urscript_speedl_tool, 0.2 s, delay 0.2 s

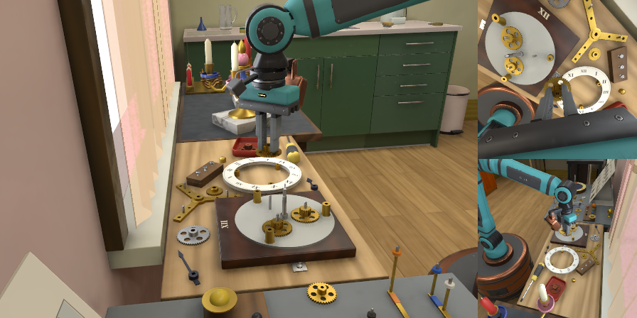R 52 288 749, 0 100 0, -83 0 56, 18. Camera 417, -1 39 92, 100 3 0

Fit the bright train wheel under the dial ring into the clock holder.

speedl(in_tool([0.083, -0.049, 0.068, 0.00, 0.00, 0.00]), a=5)
rq_move(254)
